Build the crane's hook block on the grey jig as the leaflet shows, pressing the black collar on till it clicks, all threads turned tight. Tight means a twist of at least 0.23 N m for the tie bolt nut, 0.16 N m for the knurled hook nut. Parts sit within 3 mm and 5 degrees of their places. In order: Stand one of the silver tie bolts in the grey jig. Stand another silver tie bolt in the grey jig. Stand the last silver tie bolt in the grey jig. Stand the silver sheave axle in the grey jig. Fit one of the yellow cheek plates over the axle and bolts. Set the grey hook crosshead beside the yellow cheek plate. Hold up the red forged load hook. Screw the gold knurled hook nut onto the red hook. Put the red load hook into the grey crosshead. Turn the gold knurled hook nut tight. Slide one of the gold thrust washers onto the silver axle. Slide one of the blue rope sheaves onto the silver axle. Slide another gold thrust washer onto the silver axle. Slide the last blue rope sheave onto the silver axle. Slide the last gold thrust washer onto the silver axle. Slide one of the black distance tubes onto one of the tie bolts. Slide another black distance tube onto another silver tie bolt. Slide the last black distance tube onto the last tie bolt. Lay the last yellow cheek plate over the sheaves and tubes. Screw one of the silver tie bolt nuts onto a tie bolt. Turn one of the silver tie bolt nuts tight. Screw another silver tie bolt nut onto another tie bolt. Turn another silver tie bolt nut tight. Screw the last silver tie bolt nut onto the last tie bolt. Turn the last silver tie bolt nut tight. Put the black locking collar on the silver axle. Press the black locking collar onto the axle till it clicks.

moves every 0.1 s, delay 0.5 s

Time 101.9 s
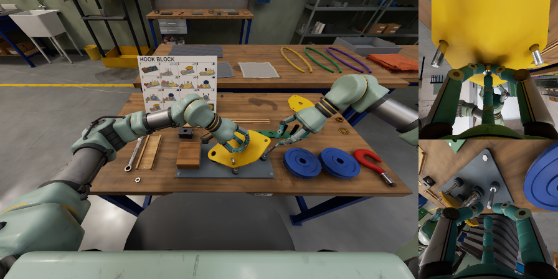C550 R568609334447585491544518412022t500481647i516509647m484509646e631565277 L529610331572570503465533588014t500515647i514492647m488493646e420584315 E500550

Lt500498499
hold
hold
R499498498
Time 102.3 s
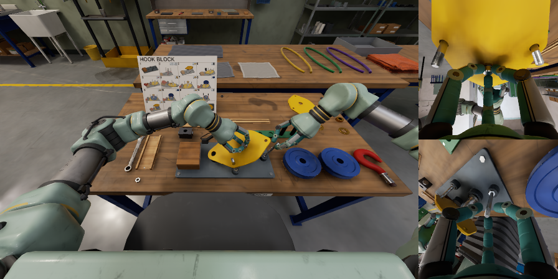C550 R566614334447585491544518412023t500480647i517510646m483510646e631568277 L529610331572570503465533588014t500515647i513492647m488493646e420584315 E500550

Rt500505500i497498500m503498500
R498498498i496498500m504498500 Lt500497499i494502498
Rt500506500i496498500m504498500
Rt500506500i496498500m504497500 Lm500500501
Ri496498500m504497500
Rt500501500i498499500m502499500 Li494503498
Rt500505497i494497497m506497497
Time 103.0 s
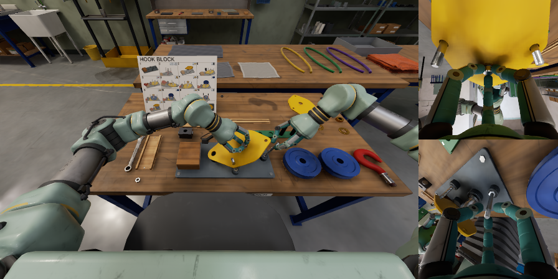C550 R566615334447585491544518412020t500483647i516509646m484509647e631568277 L529610331572570503465533588014t500515647i513492647m488493646e420584316 E500550

Rt500509495i489494494m510494494
R499498498t500506497i493496496m506496496
R497497498501500497500t500507497i492494495m507496496
R495496498501500494500t500508496i490493494m509495495
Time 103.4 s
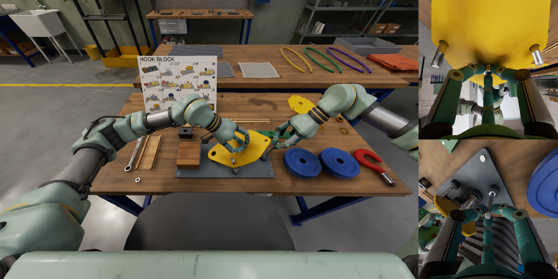C550 R565615334447585492544518412009t500489647i512507647m489506647e631568277 L529610331572570503465533588014t500515647i513492647m488493647e420584316 E500550

R493496498502500491500t500509495i489493493m510494494 Lm500499499
R492496498502499490500 Li494503497
R491496497502499489500
R491496497502500489500 Lt500496499
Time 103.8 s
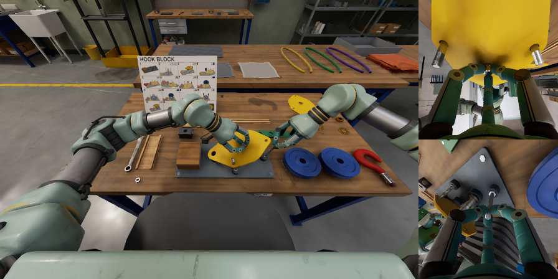C550 R565615333447585491544518412006t500490646i510506646m491505645e631568277 L529610331572570503465533588014t500515647i513493647m487493647e420584316 E500550

R491497497502500489500
R491497497502500489500
R491498497502500490500
R491498497502500490500t500509495i489492493m511494493 Lm500501500
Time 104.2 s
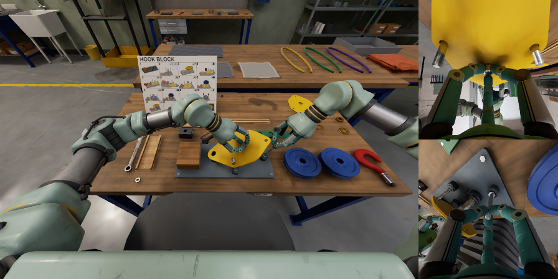C550 R564614333455589493546516412005t500491646i510506646m491505645e630567279 L529610331572570503465533588014t500515647i513493647m488492646e420584316 E500550

R491498497502500490500t500508496m510495494 Li494503497
R491498497502500490500t500509496m511494494
Rt500511494i487491491m512493492 Lt500497498
R496499498501500496500t500510495i488493493m510495494
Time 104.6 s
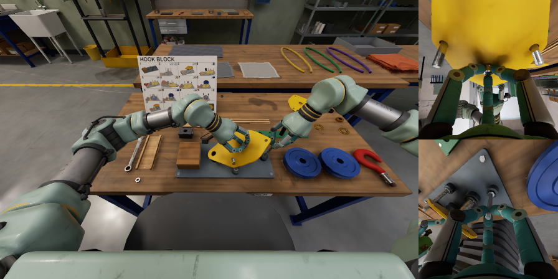C550 R562614333466594495547512413005t500491646i510506645m491505645e628565282 L529610331572570503465533588013t500515647i513493647m488492646e420584316 E500550

Rt500511494i487492491m512494492
Rt500512493i485491490m514493491 Lt500496498
Rt500513493i484490490m515492491
Rt500511495i487491492m512494493 Lm500499501
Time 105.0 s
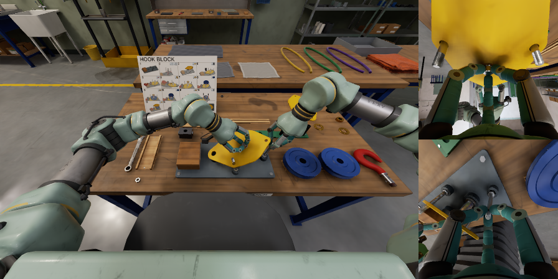C550 R559613332476597497549509413004t500490646i510506645m491505645e626563286 L529610331572570503465533588013t500515647i513492647m487493646e420584316 E500550

R499498499t500509495i489492493m510495494
R499496499t500510495i487491492m512493493
R500495500499501499500t500512493i485490490m514492491
R501495500499504499500t500509496i489493494m509495495
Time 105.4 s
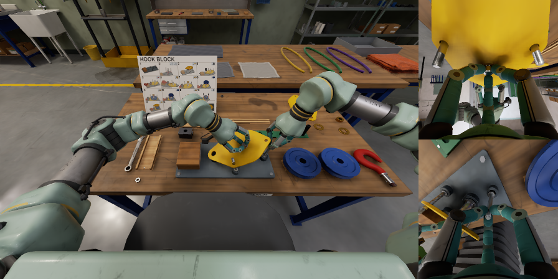C550 R559613332478598498549509413004t500491645i510506645m492505645e625563287 L529610331572570503465533588013t500515646i513493647m487493646e420584316 E500550

R502497501499505499500
R501498500
hold
Lt500496499
hold
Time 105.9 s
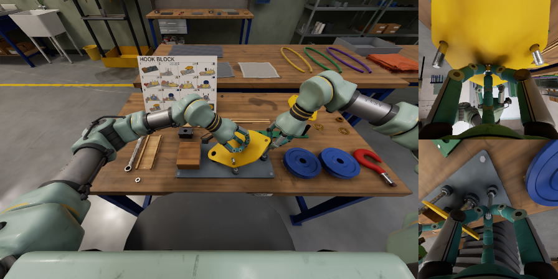C550 R559613332479598497548508413004t500491646i510506645m492505645e625563288 L529610331572570503465533588013t500515646i513493647m487493647e420584315 E500550

Rt500507495i490493493m508495495 Li494504497
Rt500507496i490493494 Li494504496
R500498500m507496496
R501498501t500509496i489493493m509495495 Lt500496498
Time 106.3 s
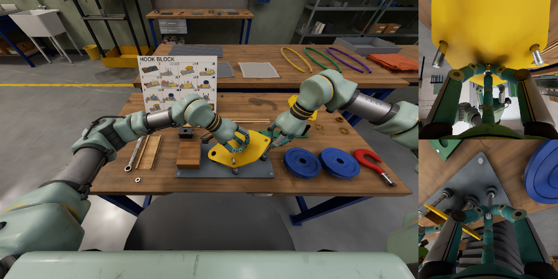C550 R560612332479598497545507411005t500491646i510506646m492505645e624562288 L529610331572570503465533588013t500515647i513493647m487493647e420584315 E500550

hold
R501499501t500509495i489492493 Lm500500499
R500501500
R500503499
R500504499 Li494503497
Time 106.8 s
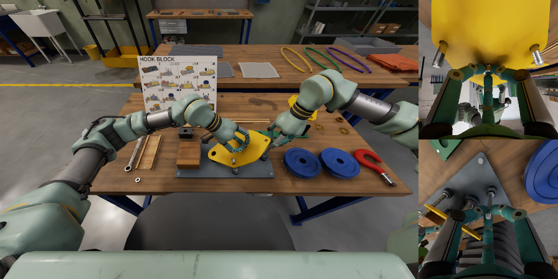C550 R560612333479598497545507411005t500490646i510506646m491505645e624562288 L529610331572570503465533588013t500515647i513493646m487493647e420584315 E500550

R500504498
R500504499t500510495i487491492m511494493
Rt500511494i485490490m513493492
Rt500513493i484490489m514492491
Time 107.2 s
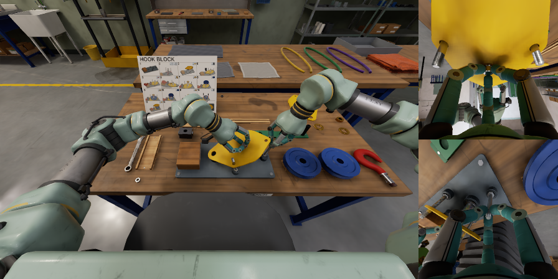C550 R560613333479598497545507411005t500491646i510506646m491505645e624562288 L529610331572570503465533588013t500515647i513493646m487493646e420584315 E500550

Li493503498m500500501
hold
R499503498
R499502498 Li493504497
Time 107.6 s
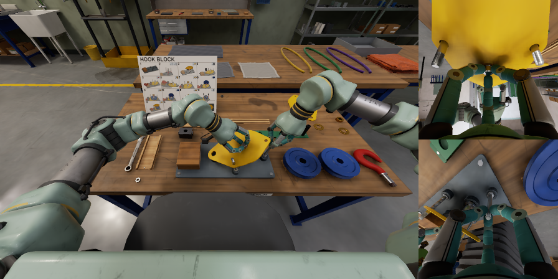C550 R560613333479598498545508411004t500491645i510506645m492505645e625563288 L529610331572570503465533588013t500514647i513493646m488493646e420584316 E500550

R499499498
R500497498
R501497497
R501497497
hold
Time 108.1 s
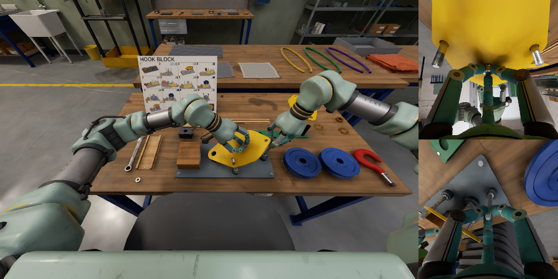C550 R560613334479598498545508411004t500491645i510505645m491504645e625563288 L529610331572570503465533588013t500514647i513493647m488493647e420584316 E500550

R500498498
R500500498
R499502499
R499503499
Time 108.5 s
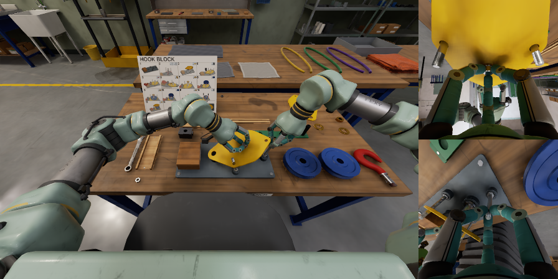C550 R560613333479598497545507411004t500491645i510506645m491504645e624562288 L529610331572570503465533588013t500514647i513493647m487493647e420584315 E500550

R499503499 Lm500500499
hold
hold
hold
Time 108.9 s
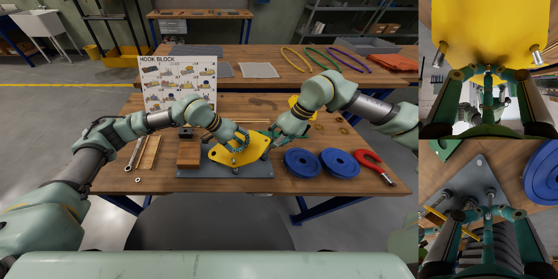C550 R561613333479598497545507411004t500491645i510506645m491504645e625562287 L529610331572570503465533588013t500514647i513493647m487493647e420584315 E500550

R499500499 Lm500500501
R499498499 Li493504496
R499497499
hold
R499499499
R499501499
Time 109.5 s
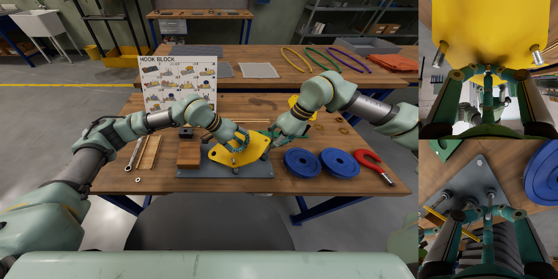C550 R561613333479598498545508411004t500491645i510505645m491504645e625563288 L529610331572570503465533588013t500515647i513493647m488493646e420584316 E500550

R499502499 Li494504497
R499503499
hold
Li494503497
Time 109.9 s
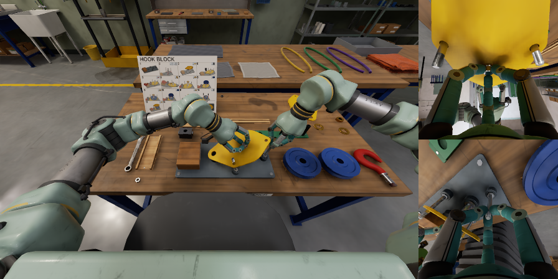C550 R560613333479598497545507411004t500491645i510506645m491504645e625562287 L529610331572570503465533588013t500515647i512493646m488493647e420584315 E500550

hold
Lt500496498
hold
hold
